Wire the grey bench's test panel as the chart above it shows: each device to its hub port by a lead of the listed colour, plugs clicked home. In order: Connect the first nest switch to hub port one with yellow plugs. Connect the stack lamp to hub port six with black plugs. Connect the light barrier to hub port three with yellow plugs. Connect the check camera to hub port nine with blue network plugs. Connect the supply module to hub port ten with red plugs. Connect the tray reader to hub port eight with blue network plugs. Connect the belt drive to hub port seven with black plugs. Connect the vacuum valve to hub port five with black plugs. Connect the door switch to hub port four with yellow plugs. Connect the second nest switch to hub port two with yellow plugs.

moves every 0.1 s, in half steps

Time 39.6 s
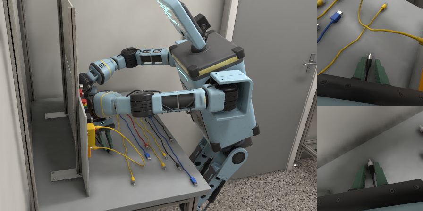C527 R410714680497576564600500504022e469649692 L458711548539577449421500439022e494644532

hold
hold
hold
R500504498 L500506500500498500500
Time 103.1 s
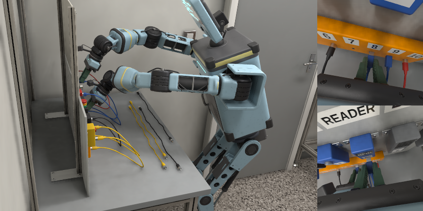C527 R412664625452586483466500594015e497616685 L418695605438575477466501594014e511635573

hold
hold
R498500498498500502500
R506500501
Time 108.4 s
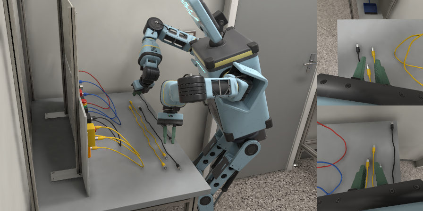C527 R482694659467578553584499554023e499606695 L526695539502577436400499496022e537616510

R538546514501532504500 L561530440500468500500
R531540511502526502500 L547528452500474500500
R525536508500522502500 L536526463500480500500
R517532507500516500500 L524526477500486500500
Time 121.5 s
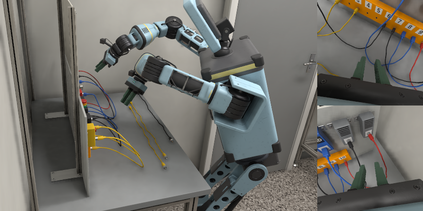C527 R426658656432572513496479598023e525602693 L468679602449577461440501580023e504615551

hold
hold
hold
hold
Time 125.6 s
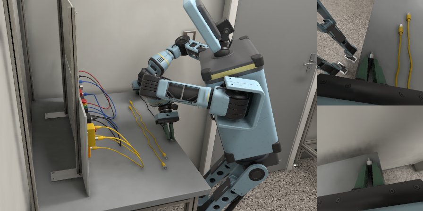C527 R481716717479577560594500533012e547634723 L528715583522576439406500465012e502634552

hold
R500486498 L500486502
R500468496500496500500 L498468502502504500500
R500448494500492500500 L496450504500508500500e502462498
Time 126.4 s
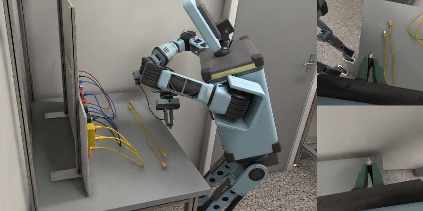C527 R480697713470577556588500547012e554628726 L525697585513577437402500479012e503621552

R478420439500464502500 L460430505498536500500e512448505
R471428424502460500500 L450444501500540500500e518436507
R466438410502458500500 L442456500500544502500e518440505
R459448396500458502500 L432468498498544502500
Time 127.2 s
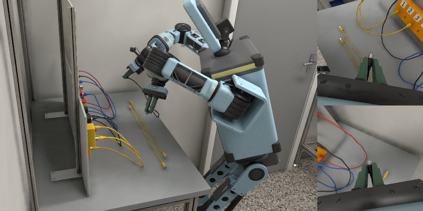C527 R463672671441576528544501590012e542615716 L498680585473575440409500541012e507605549

R454462381500458502500e451474449 L426484499500544502500
R454464381500456502500e455478449 L428486499500544500500
R454460381500456502500 L426486499500544502500
R457466387500458500500 L426492497500542502500
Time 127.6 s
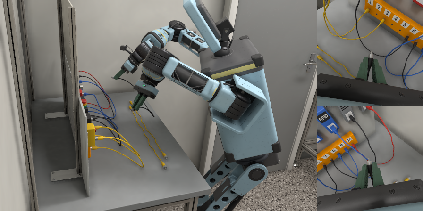C527 R453664644434575508513501599012e531609704 L482676584454575452427500569012e506602541

R455470393500460502500 L424496497500540500500
R456478405500464502500 L424510495500538500500
R454486417500466502500 L421522491500534502500
R451494431498472502500e471504456 L419534485500528502500
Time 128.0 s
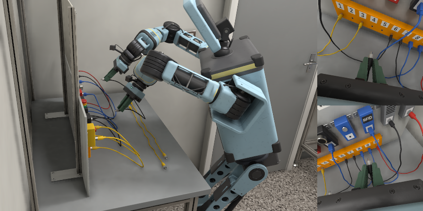C527 R442659621434575488482500598012e522609693 L463679582442574468452500588012e504604533

R450502443498476500500 L417544481500524500500
R449510459500482500500 L420552479502520500500
R450516471500486502500 L424554479502514500500
R457518479500490502500 L435548480500510502500
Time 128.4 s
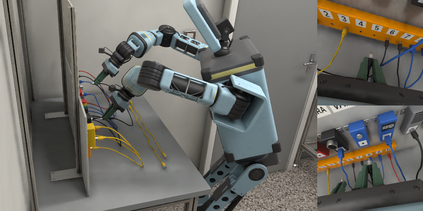C527 R431661612436574479469500595012e517612683 L445690578438575475464501593012e501612527

R463516484500494500500 L447540483500506502500
R469512488500496500500 L459530487502504500500
R473510492 L467520488
R484506495 L482510493
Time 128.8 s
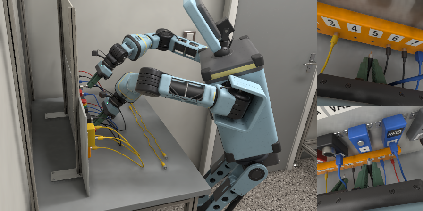C527 R425664610437574477466500594012e513616678 L437695575437575477467500594012e500618526

hold
hold
hold
hold
hold
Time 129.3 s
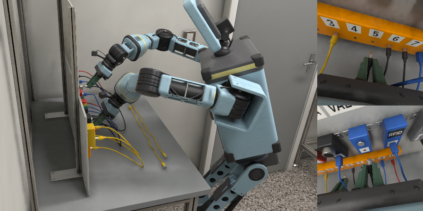C527 R424664610437574477467500594012e513616677 L437696575437575477466500594012e500618526

R494500494 L490498495
R485502489 L481498489
R481504485 L479498487
R483504485 L479498487
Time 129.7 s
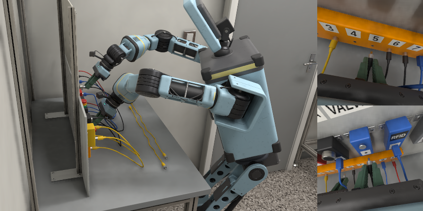C527 R421665608437575477467500594012e512617674 L434696573437575477466500594012e499619525

R487500491 L485498491
R492500497 L492498497
R492500499 L494500498
R492500497 L492500499
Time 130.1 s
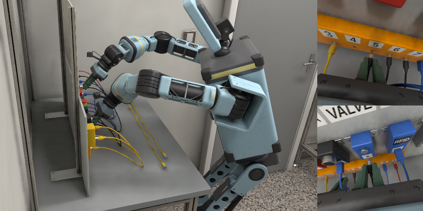C527 R419665606437574477467500594012e511618671 L431695572437575477466500594012e499619525

R488500495 L486500497
R484500493 L482500495
R482500493 L479500491
R476498494 L475502490
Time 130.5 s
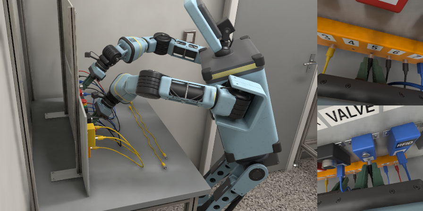C527 R417665605438575478466500594012e510619667 L429695571438575478467501594012e499620525

R476500494 L473502488
R476500494 L473502490
L479502491
R482500497
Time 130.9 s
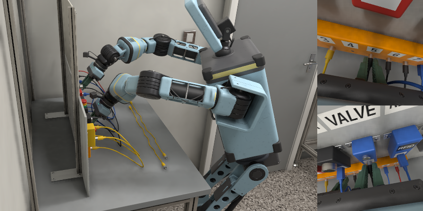C527 R416665605439576478466500594012e509620665 L428695571439576478466501594012e499621525

hold
hold
R494500500498500502500 L492502497500500502500
R502500502500500500511 L502500500500500500511
R504500504 L504500500
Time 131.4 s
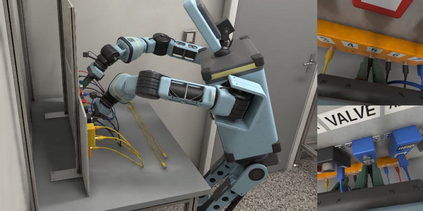C527 R416665605439576478466501594018e510619666 L428695571439576478466501594015e499620525

R504500502
hold
R504498502 L504498502
R514492507 L516492507
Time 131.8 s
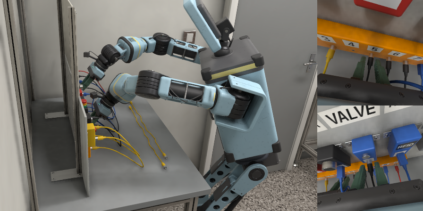C527 R417665605439576478466500594023e510619667 L429695571439576478466501594023e499620525

R529484510 L531482512
R543478515500502500500 L549472517500498500500
R553480521500504500500 L566466522500496500500
R564480526500506500500e525462550 L582458527500494500500
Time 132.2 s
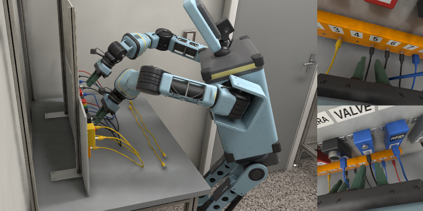C527 R426661608438576479468500595023e513614676 L439690575439576477465500594023e500614524

R568482530500508500500 L594456528500492498500
R568490532500514498500 L598460522500486498500
R563504538500520498500 L597468510500480498500
R553514543500528498500 L592480492498474500500
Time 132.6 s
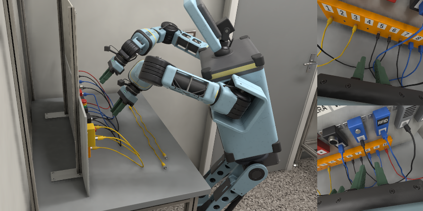C527 R440659616436575485478500597023e520608687 L460681579441576472456500590023e503606526

R547526547500534498500 L585492474498466498500
R541538551500540498500 L577504457500460498500e504490504
R538542558500546500500 L574514443500456498500
R536548562500550500500 L572522433500452498500
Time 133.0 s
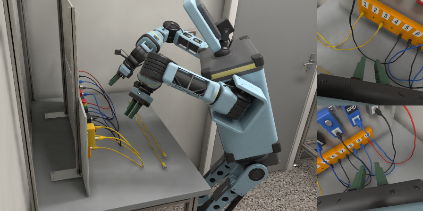C527 R450666627435576504507501600023e522608692 L478681571452576457433500575023e504604526

R534550562500552498500 L570524429500448500500
R534554562500554498500 L567526427500448498500
R534552562500554498500 L570526429500450498500
R536552562502552498500e492518495 L570526429498450498500
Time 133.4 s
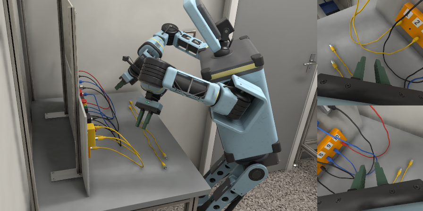C527 R457676639441576526542501591023e521612692 L491686557468576444413499549023e503607520

R538552562502552498500e494516498 L570526431498450498500
R538552560500552500500 L570526433500450498500
R538554558500552500500 L570526435500450498500e503518452
R534554554500548500500 L564530442500454500500e505514454
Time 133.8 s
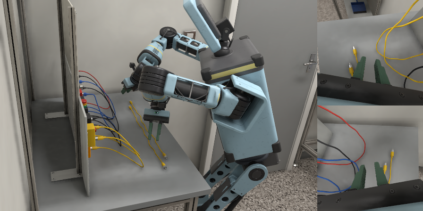C527 R465687653456576547574501568023e520618692 L506691542491577436401500513023e503611510

R531558548500544498500 L557534450500458500500
R526554536500538498500 L543534459500464498500
R522550529500530498500 L536536468500472498500
R513538517500520500500 L523530480500480500500
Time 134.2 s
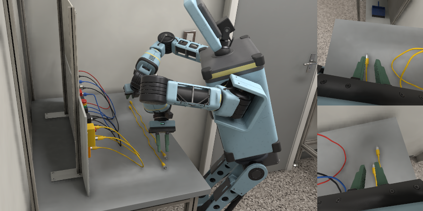C527 R472699662473577558591500541023e519625693 L517699532511577437401500484023e504616502

R509532511500514500500 L513528489500486500500
R504520506 L506516496
R500506502500502500500
L500500500
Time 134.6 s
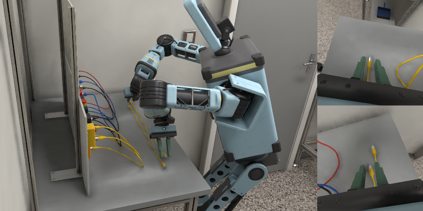C527 R473705664479577561594500533023e518628692 L520704529516577438403500475023e503619500

hold
R500502500500500500496e498510504 L500504500500498500500e498510494
R498518496500496500500 L498518496500494500500
R495532492500492500500 L496532494500490500500
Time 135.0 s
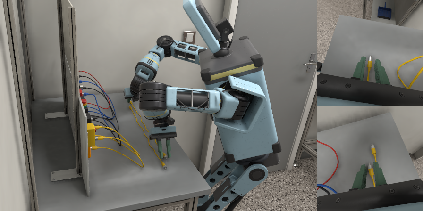C527 R473706664479577561594500533019e518630693 L520705529517577438403500474023e503622499

R491536493 L494538494500490500500
R496546496500496500500 L498544496500494500500
R498536496 L498534500
R500520498500498500500 L500522500
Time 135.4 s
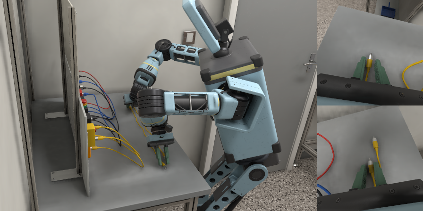C527 R472715663476577560593500537019e517635691 L519714528520576439405500469023e502627500

R500510500
R500504500500500500480 L500504500502498500476
R502500500
hold
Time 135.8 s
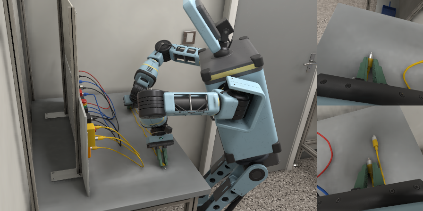C527 R472716663476577560593500538013e516635690 L519715528520577439405500468012e502628500

hold
hold
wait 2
R500486500 L502488500500502500500
R502468498498498500500 L500470502500504500500
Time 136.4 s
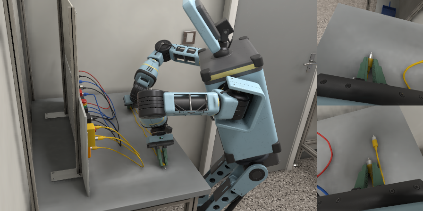C527 R473715663476577560593500538012e517635691 L519714528520577439405500469012e502627499

R502452494498492500500 L496452504500506500500
R501442490498488500500 L495442508500512502500e506454500
R499432482498482502500 L489432513502518504500e508446505
R494424470496476502500 L481428517500524504500e509442509
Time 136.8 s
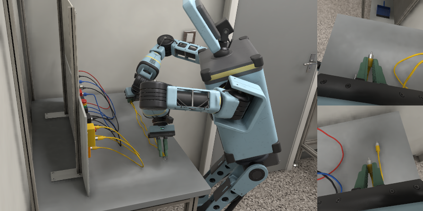C527 R473703660470577556589502546012e519627694 L518702530513578439403498477012e504618499

R491420456496470502500 L471428524500532504500
R486418445494464504500 L462430531502538506500
R484428433494458504500 L454442537503542508500
R479430421492454505500 L445450544503546510500
